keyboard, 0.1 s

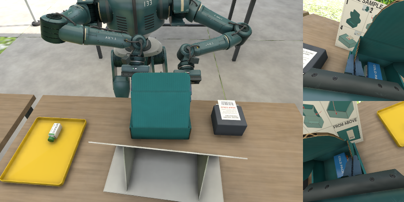R -82 565 572, -8 75 -65, -98 5 17, 2. L 132 576 554, -1 48 -88, -100 -3 -1, 2. Base. Camera 731, -2 72 69, 100 3 0

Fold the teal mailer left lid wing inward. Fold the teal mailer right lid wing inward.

R> d1 f10 w6 k5 x2 L> f9 w6 k5 j1 x2
